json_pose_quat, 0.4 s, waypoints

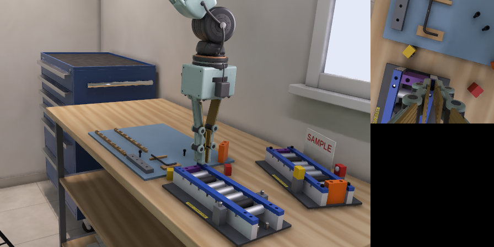R 996 -216 80, 0 0 -100, 99 11 0, 8. Base. Camera 421 -951 429, 55 79 -27, 83 -56 6
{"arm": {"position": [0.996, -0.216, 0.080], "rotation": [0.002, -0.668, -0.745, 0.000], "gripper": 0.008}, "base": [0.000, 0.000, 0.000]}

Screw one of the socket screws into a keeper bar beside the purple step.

{"arm": {"position": [0.996, -0.218, 0.080], "rotation": [0.002, -0.876, -0.482, -0.001], "gripper": 0.000}}
